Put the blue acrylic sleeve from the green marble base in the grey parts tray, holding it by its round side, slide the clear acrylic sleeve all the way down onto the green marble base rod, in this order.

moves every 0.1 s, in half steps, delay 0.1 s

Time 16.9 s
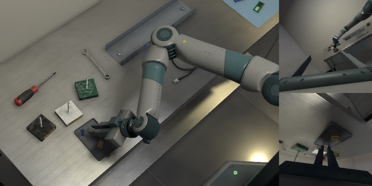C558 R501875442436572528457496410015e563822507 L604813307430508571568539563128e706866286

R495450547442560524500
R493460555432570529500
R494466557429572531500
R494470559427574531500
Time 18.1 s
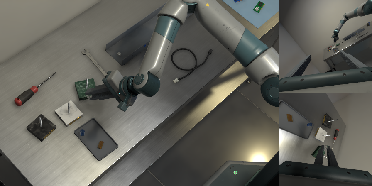C558 R496858469432571521446433552015e579778526 L604813307430508571568539563128e706866286

R496472559422574524500
R496472561422574524500
R496472557426572521500
R495476553432566521500
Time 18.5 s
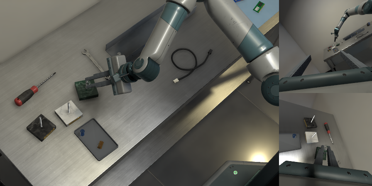C558 R495854479431570518486462591015e587772531 L604813307430508571568539563128e706866286

R494484545441556518500
R495494535451546513500
R498502524467532509500
R501510512
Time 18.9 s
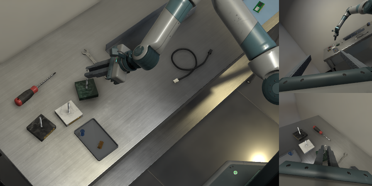C558 R493852486430570517519495598015e592771535 L604813307430508571568539563128e706866286

R503512506
R504508502498502500500
hold
hold
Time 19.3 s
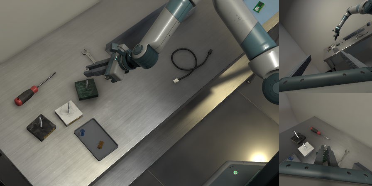C558 R493854488430570517524500597015e592772535 L604813307430508571568539563128e706866286

hold
R502498500
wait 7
R504508500
R506520497
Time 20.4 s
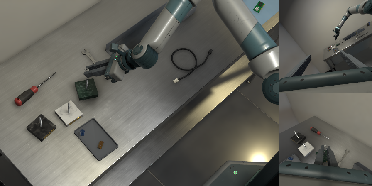C558 R493854488430570517524500597015e591772535 L604813307430508571568539563128e706866286

R506530497
R506532499
R504528500
R504520500
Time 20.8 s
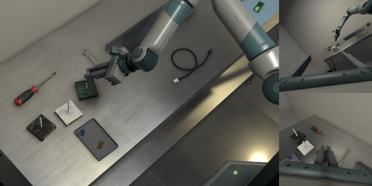C558 R494859487430570517524500597015e590774534 L604813307430508571568539563128e706866286

R504514500
R504510500
R502506500
hold
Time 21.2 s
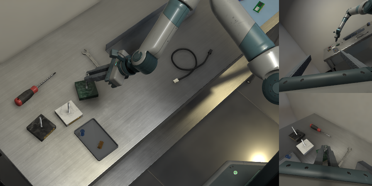C558 R494862487430570517524500597015e589776534 L604813307430508571568539563128e706866286

hold
hold
R502510500
R502524500
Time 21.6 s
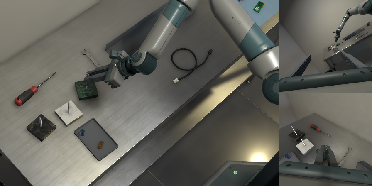C558 R494863487430570517524500597015e589776534 L604813307430508571568539563128e706866286

R502538500
R502546502
R502550500
R504550500
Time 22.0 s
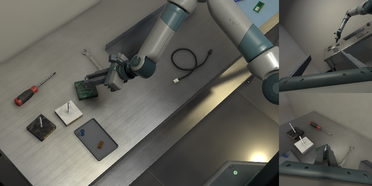C558 R494871487430570517524500597015e586779533 L604813307430508571568539563128e706866286

R504546500
R504538500
R504526500
R502516500
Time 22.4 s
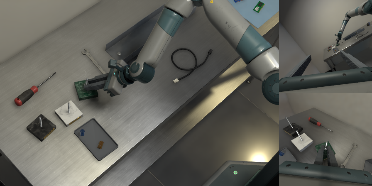C558 R494878487430570517524500597015e584783532 L604813307430508571568539563128e706866286

R502508500
hold
hold
R504500500500500500530
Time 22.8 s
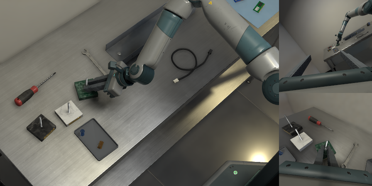C558 R494879487430570517524500597015e583783531 L604813307430508571568539563128e706866286

hold
hold
hold
R504494500
R508482499
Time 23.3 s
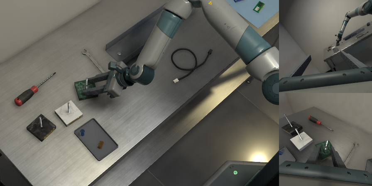C558 R494879487430570517524500597045e583783531 L604813307430508571568539563128e706866286

R516464496
R530438495
R541416490
R553402489
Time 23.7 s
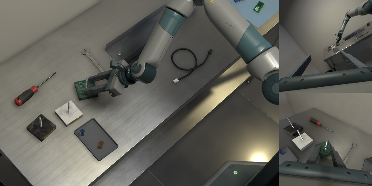C558 R497873487430570517524500597045e587778533 L604813307430508571568539563128e706866286

R559398486
R557408488
R549422489
R537442492
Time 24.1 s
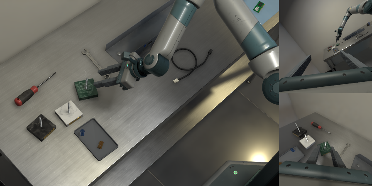C558 R506857484430569517524500597045e595770536 L604813307430508571568539563128e706866286

R525460493
R516476496
hold
hold
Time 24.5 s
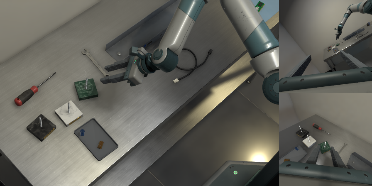C558 R509851483430570517524500597045e598767537 L604813307430508571568539563128e706866286

hold
hold
hold
hold
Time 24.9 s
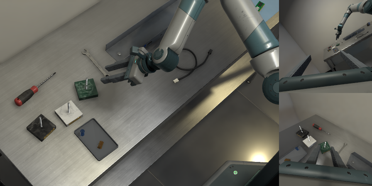C558 R510851483430570517524500597045e598767537 L604813307430508571568539563128e706866286

hold
hold
hold
hold
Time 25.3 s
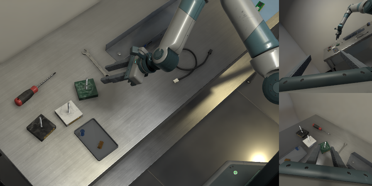C558 R510851483430570517524500597045e598767537 L604813307430508571568539563128e706866286

done
